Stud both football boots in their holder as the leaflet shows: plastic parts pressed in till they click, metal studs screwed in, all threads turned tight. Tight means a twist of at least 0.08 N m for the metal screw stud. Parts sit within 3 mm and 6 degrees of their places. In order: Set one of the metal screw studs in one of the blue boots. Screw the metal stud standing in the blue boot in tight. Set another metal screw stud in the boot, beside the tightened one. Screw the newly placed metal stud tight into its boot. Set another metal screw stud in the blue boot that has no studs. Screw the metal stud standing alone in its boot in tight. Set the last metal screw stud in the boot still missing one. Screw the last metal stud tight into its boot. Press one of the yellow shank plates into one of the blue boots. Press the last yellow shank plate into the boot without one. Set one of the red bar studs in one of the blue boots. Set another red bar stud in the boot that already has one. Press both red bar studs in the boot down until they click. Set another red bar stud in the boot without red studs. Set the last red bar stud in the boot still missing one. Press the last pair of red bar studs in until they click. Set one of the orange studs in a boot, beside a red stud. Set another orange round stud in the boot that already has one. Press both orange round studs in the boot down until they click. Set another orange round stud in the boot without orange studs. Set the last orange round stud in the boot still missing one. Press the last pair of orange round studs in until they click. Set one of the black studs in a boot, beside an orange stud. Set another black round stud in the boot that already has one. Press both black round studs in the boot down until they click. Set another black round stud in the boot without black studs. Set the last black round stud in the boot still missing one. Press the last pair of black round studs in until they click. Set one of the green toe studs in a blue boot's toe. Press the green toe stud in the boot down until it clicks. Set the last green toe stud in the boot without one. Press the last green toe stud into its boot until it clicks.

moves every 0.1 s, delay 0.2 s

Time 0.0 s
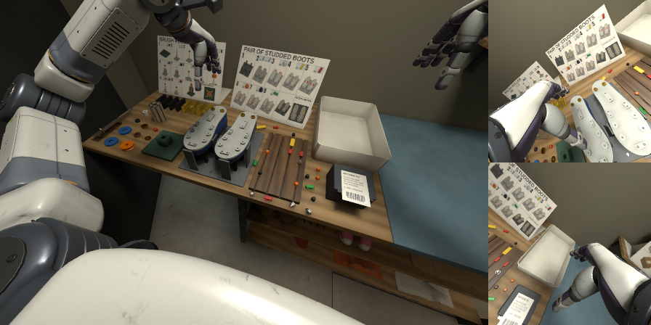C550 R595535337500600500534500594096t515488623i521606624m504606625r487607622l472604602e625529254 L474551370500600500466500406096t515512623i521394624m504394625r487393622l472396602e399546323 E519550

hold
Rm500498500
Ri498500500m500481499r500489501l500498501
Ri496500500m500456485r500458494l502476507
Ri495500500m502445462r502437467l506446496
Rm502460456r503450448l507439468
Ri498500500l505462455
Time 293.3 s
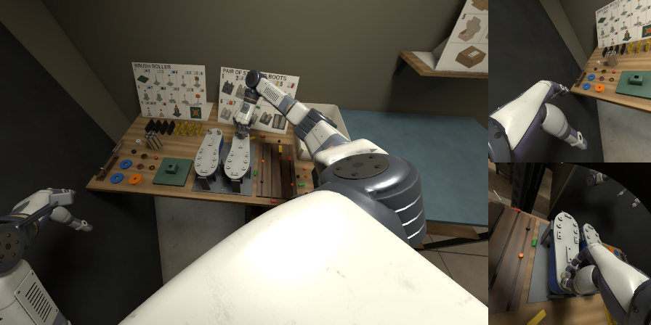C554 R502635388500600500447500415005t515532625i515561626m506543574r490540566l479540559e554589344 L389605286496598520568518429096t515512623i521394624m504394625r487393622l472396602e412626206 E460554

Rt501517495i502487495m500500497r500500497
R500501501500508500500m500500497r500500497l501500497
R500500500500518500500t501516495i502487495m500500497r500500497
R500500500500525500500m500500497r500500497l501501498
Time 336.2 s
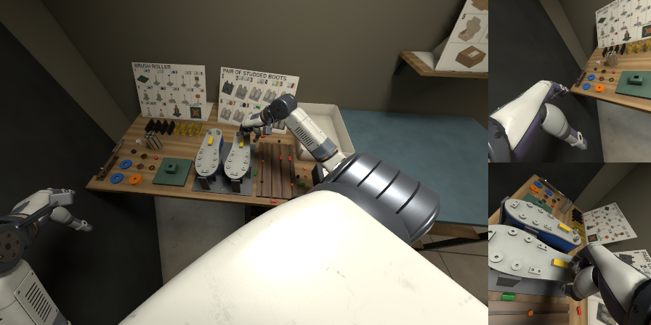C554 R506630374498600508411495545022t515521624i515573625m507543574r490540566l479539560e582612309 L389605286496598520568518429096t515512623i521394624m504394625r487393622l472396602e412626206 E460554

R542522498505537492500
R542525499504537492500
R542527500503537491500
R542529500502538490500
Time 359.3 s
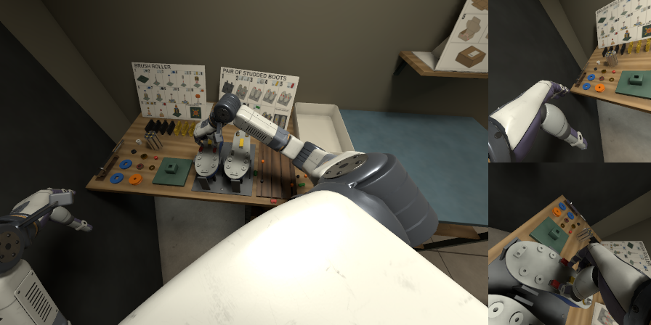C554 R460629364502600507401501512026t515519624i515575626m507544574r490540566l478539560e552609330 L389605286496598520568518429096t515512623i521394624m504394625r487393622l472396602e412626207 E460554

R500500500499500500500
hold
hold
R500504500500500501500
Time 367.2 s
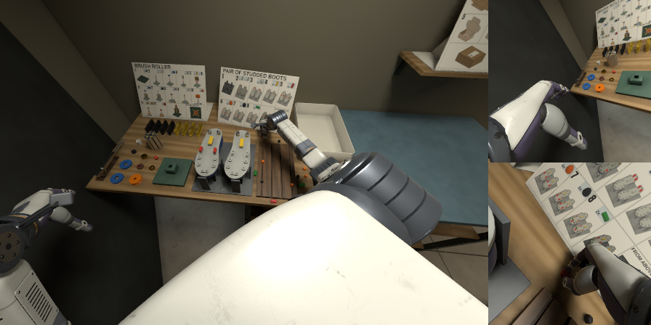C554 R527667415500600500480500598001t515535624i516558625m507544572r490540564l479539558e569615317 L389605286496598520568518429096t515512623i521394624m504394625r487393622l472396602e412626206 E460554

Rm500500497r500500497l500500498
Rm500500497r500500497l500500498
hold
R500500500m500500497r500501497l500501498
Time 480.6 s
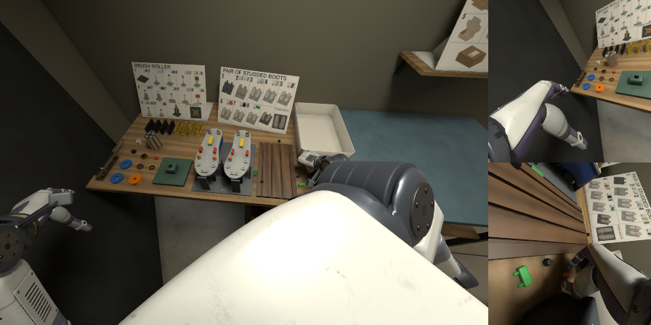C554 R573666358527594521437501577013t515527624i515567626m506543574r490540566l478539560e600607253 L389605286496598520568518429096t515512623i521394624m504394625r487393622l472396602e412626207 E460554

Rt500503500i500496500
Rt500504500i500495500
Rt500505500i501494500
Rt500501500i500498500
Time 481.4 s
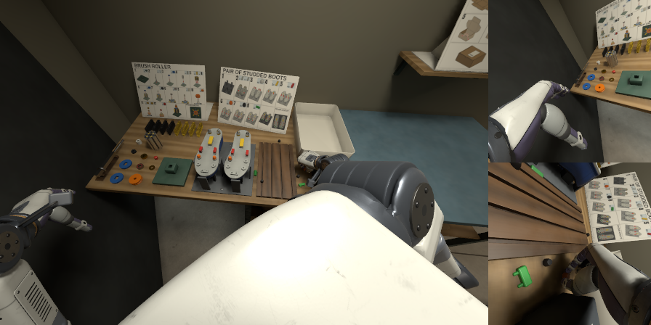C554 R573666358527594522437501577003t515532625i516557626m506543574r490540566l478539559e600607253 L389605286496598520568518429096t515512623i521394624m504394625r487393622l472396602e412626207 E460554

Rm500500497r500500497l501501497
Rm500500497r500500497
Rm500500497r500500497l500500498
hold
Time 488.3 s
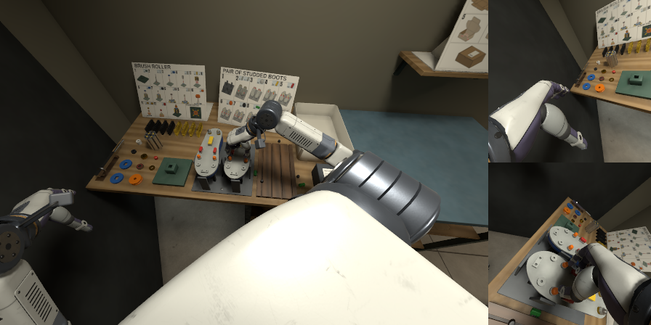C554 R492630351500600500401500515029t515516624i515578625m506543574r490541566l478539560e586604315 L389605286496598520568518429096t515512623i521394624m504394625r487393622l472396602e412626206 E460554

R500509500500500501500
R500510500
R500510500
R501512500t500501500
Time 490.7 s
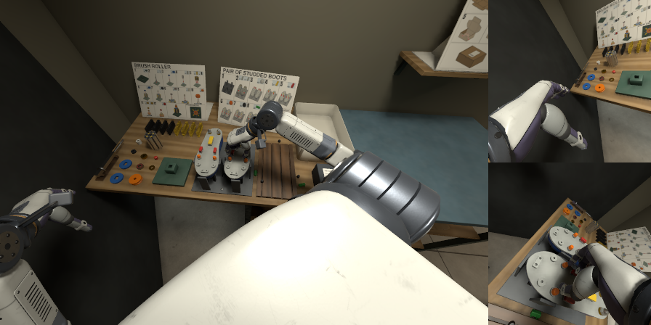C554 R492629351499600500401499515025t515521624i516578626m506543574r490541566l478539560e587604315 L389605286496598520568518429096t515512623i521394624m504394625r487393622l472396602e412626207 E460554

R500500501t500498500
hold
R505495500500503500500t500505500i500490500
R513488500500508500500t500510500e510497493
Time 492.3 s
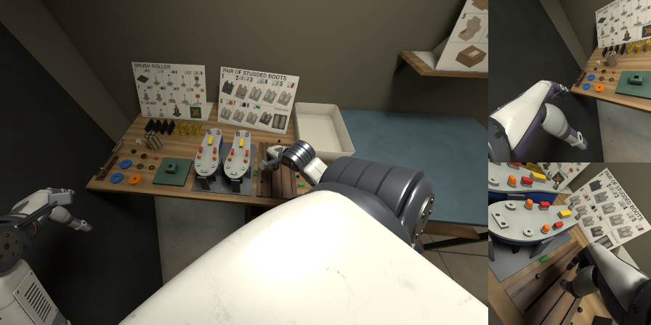C554 R529644344503600501477500597013t515527625i515566625m506544574r490540566l478539560e592617266 L389605286496598520568518429096t515512623i521394624m504394625r487393622l472396602e411626207 E460554

R498518493500516499500
R498509497
R499503499500502499500
hold
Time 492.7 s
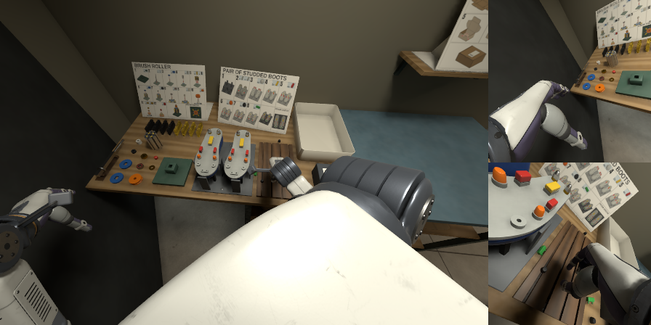C554 R530653339505600499510500599013t515527624i515566625m506544574r490540566l478539560e577625253 L389605286496598520568518429096t515512623i521394624m504394625r487393622l472396602e412626207 E460554

hold
R487502502499500495500
R475503503498500490500
R471505504498500484500
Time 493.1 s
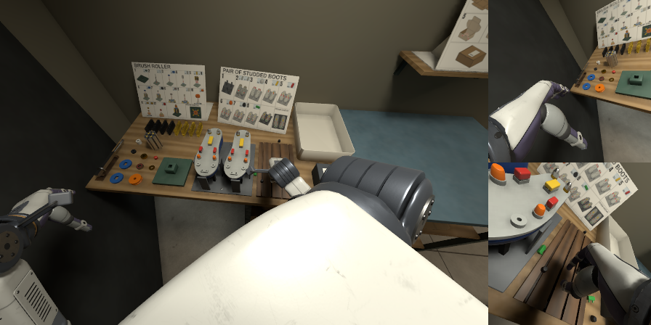C554 R529653339505600499511500599013t515527624i515566625m506544574r490540566l478539560e577625253 L389605286496598520568518429096t515512623i521394624m504394625r487393622l472396602e412626207 E460554

R476508503498500481500
R484514501499500483500
R490518500499500488500
R496518500499500494500
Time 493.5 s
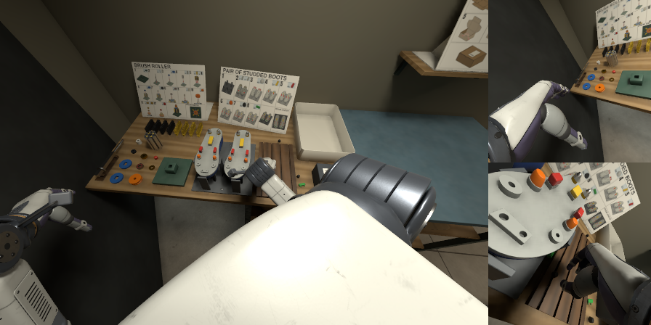C554 R520656340529596497511500599013t515527624i515566625m506544574r490540566l478539560e564632264 L389605286496598520568517429096t515512623i521394624m504394625r487393622l472396602e412626207 E460554

R498515500
R500509500
hold
hold
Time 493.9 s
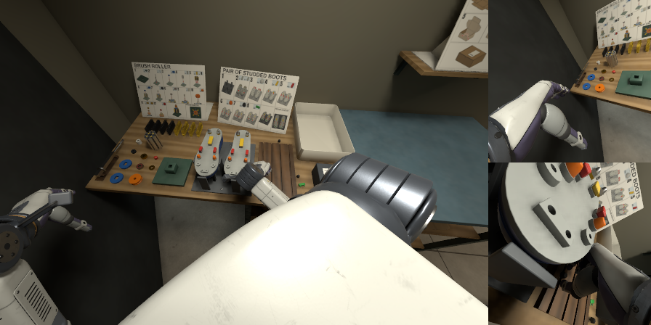C554 R519662340534594496511501599013t515527624i515566625m506544574r490540566l478539560e562633265 L389605286496598520568518429096t515512623i521394624m504394625r487393622l472396602e412626207 E460554

R500500500
hold
Rt500505500i500495500
hold
Rt500505500i500495500
Rt500504500i501494500
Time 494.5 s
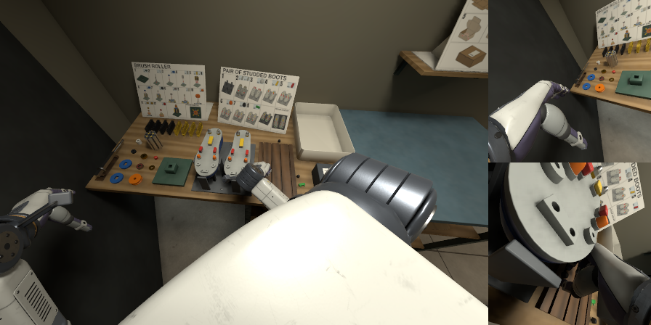C554 R519662340534594496511501599008t515531624i515563626m506544574r490540566l478539560e562632264 L389605286496598520568518429096t515512623i521394624m504394625r487393622l472396602e412626207 E460554

Rt500504500i501495500
Rt500504500i501494500
Rt500501499i500498499
Rt500505498i500494497m500500499r500500499l501500499
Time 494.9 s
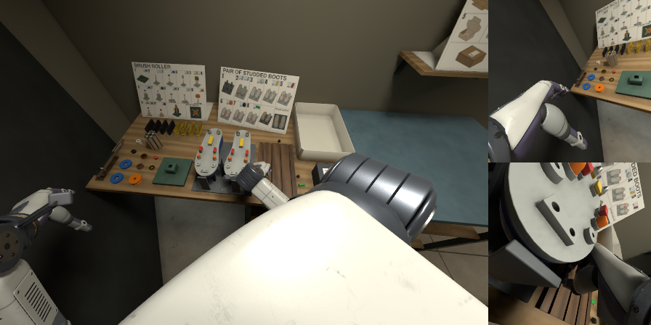C554 R519662340534594496511501599002t515534625i516558626m506544574r490540566l478539560e562632265 L389605286496598520568518429096t515512623i521394624m504394625r487393622l472396602e412626207 E460554

Rt501509497i502490496m500500497r500500497l501500497
Rt501510497
Ri501491497m500500497r500500497l501500497
Rm500500497r500500497l501500498
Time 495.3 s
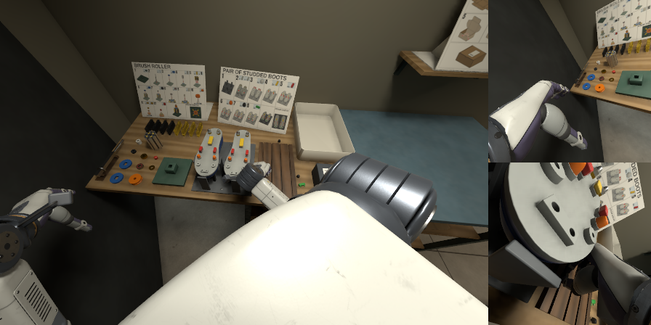C554 R519662340534594496511501599001t515534624i516557625m506544572r490540564l479539558e562632265 L389605286496598520568518429096t515512623i521394624m504394625r487393622l472396602e412626207 E460554

Rm500500497l501500498
Rm500500497r500500497l500500498
hold
R500499500m500500497r500501497l500500498
R500494500
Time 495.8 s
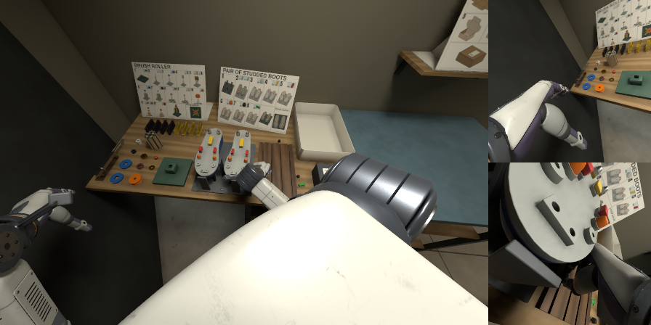C554 R519662340534594496511501599001t515535624i516556625m506544568r490540560l479539554e562632265 L389605286496598520568518429096t515512623i521394624m504394625r487393622l472396602e412626207 E460554

R500486500
R499477500m500500497r500501498l500501499e498500509
R497469500
R491459501500497500500
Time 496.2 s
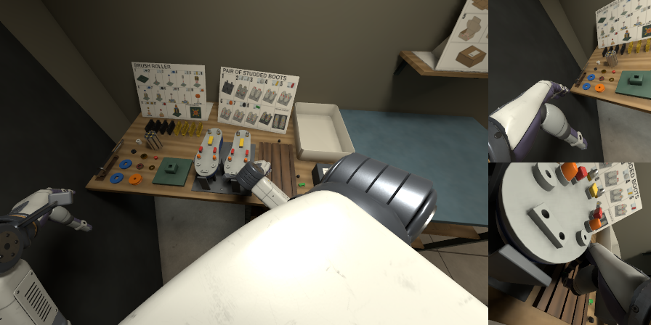C554 R519659340534594496511501599001t515535624i516556625m506544566r490541558l479539553e562633265 L389605286496598520568518429096t515512623i521394624m504394625r487393622l472396602e412626207 E460554

R485453501500495500500m500501499r499501499l500501499
R476452502500492499500
R467455502500490499500
R459462503500488500500e453503527
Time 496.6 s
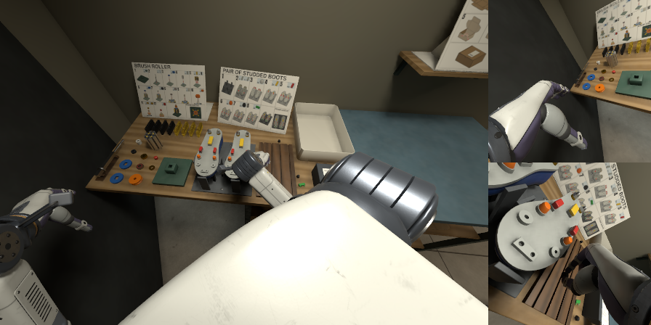C554 R515643341533594498506500600001t515535624i516556625m507545563r490542556l478541551e558634272 L389605286496598520568518429096t515512623i521394624m504394625r487393622l472396602e412626207 E460554

R453470503499487500500e445502515
R448478503499487500500e446499511
R446484503500486500500e455496514
R445490504501485500500
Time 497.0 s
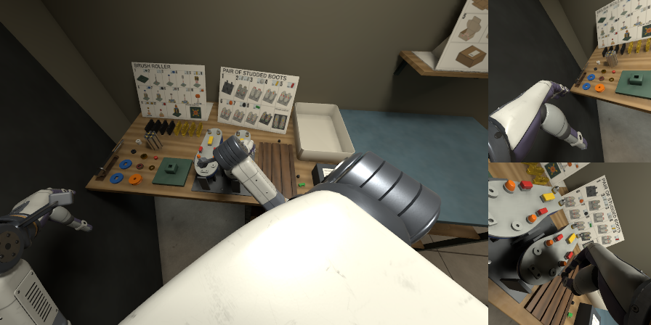C554 R498629342534594503490501599001t515535624i516556625m507545563r490542556l478541551e541635282 L389605286496598520568518429096t515512623i521394624m504394625r487393622l472396602e412626206 E460554

R445495504500485500500
R444499504500485500500
R443503504500485501500
R445507504500485501500e480492509
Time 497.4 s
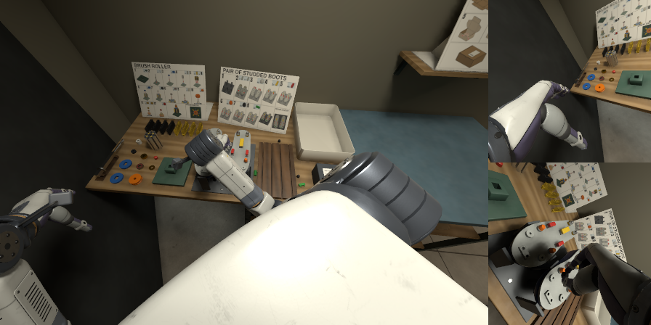C554 R477625344533594510471501596001t515535624i516556625m507545563r490542556l478541551e525633288 L389605286496598520568518429096t515512623i521394624m504394625r487393622l472396602e412626207 E460554

R448511503500485501500e489492518
R460513503500487501500e497494517
R473514502500489501500
R487509501
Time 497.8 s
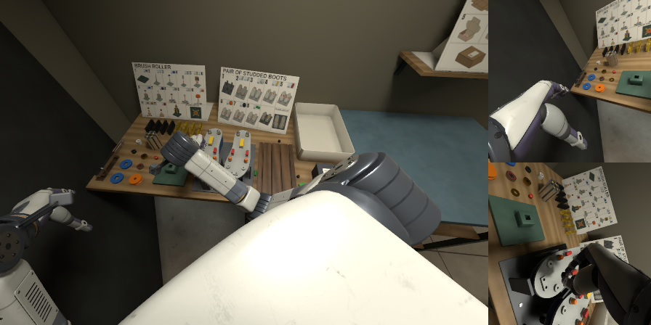C554 R456628346531594516452501588001t515535624i516556625m507545563r490542556l478541551e516630293 L389605286496598520568518429096t515512623i521394624m504394625r487393622l472396602e412626207 E460554

R495504500
hold
hold
hold
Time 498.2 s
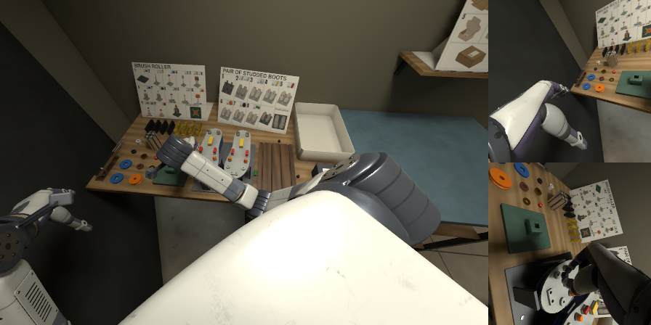C554 R450631346529594518446500584001t515535624i516556625m507545563r490542556l478541551e515629295 L389605286496598520568518429096t515512623i521394624m504394625r487393622l472396602e412626207 E460554

R501502500501499501500
R501504500503499502500
R501506499504499503500
R501506500
R501505500
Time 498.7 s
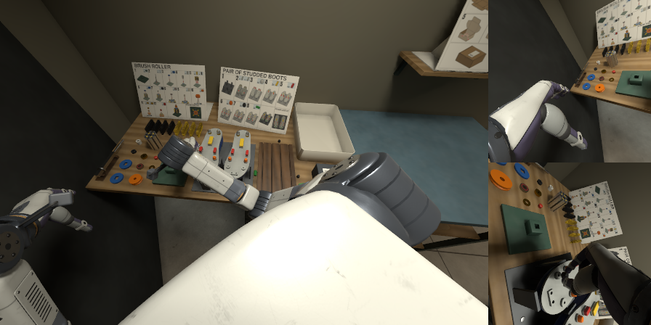C554 R450631346528594520445498584001t515535624i516556625m507545563r490542556l478541551e517629294 L389605286496598520568518429096t515512623i521394624m504394625r487393622l472396602e412626206 E460554

R500505500
R500505500
R500504500
hold
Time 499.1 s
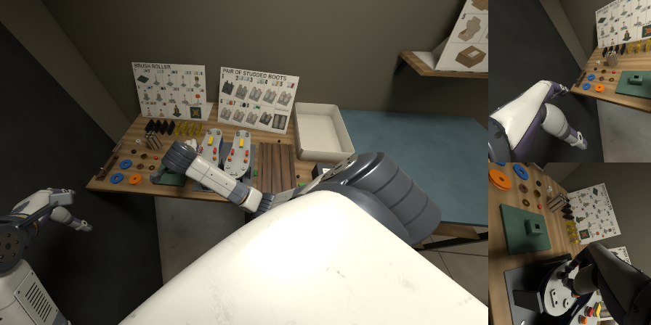C554 R450633346526594523445495583001t515535624i516557625m507545563r490542556l478541551e519630293 L389605286496598520568518429096t515512623i521394624m504394625r487393622l472396602e412626206 E460554

hold
R500501500
R500498500
hold
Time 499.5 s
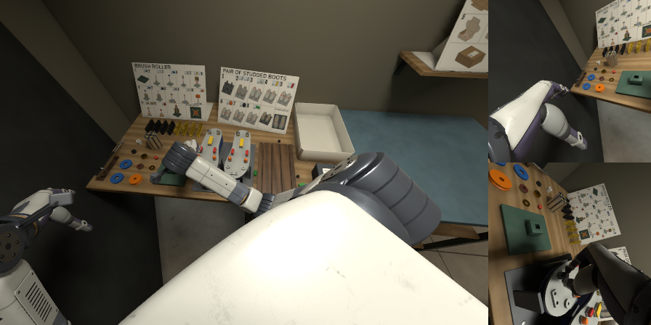C554 R450634347525594523445495583001t515535624i516557625m507545563r490542556l478541551e519630293 L389605286496598520568518429096t515512623i521394624m504394625r487393622l472396602e412626207 E460554

Rt502509497i501492497r500501500l500501500
hold
hold
R500499500
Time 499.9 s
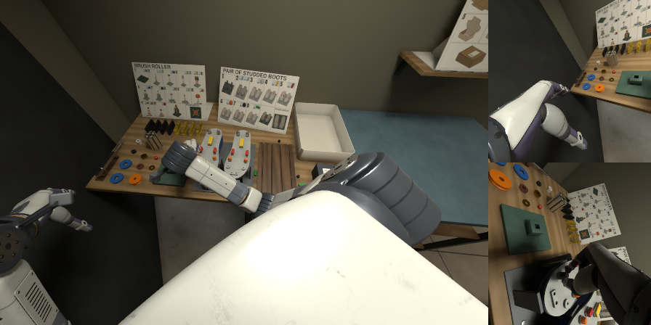C554 R450633346526594522445495583001t515535624i516557625m507545563r490542556l478541551e519630293 L389605286496598520568518429096t515512623i521394624m504394625r487393622l472396602e412626206 E460554

R498498499500500499500
R498498499500501498500
R498501499
R500504500
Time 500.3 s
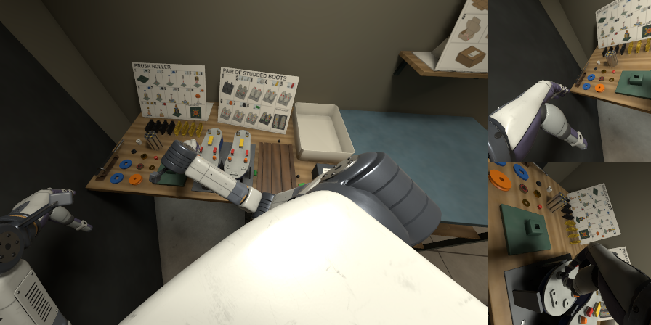C554 R450633346526594522445495583001t515535624i516557625m507545563r490543556l478542551e519630293 L389605286496598520568518429096t515512623i521394624m504394625r487393622l472396602e412626207 E460554

R500505500
hold
R500503500
hold
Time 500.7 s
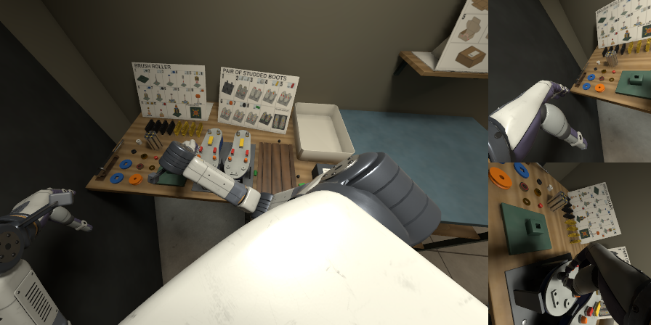C554 R450633346528594522446496584001t515535624i516557625m507545563r490543556l478542551e518630293 L389605286496598520568518429096t515512623i521394624m504394625r487393622l472396602e412626207 E460554

hold
hold
R501499500
R501497500
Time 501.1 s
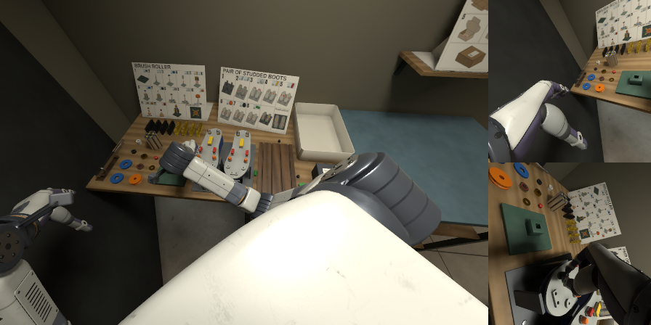C554 R450634346527594522446496584001t515535623i516557625m507545563r490543556l478542551e518630293 L389605286496598520568518429096t515512623i521394624m504394625r487393622l472396602e412626207 E460554

hold
hold
hold
hold
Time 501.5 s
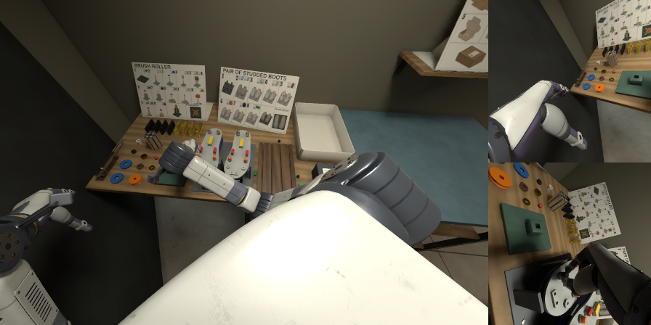C554 R450633346528594522446496584001t515535623i516557625m507545563r490543556l478542551e518630293 L389605286496598520568518429096t515512623i521394624m504394625r487393622l472396602e412626206 E460554

R501499501
R501498501499499499500
R501500501
R501503501
R501505500
R500504500
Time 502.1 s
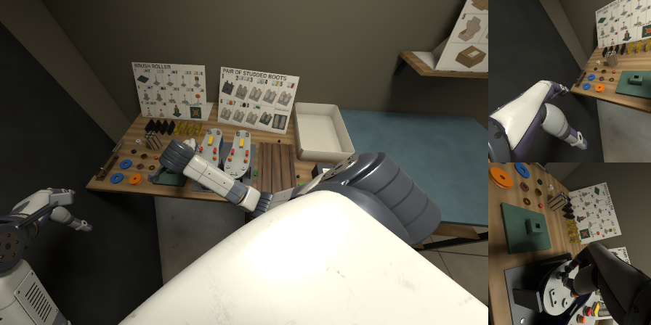C554 R450633346528594521445497583001t515535623i516557625m507545563r490543556l478542551e518630294 L389605286496598520568518429096t515512623i521394624m504394625r487393622l472396602e412626207 E460554

R500503500
hold
hold
R500500500
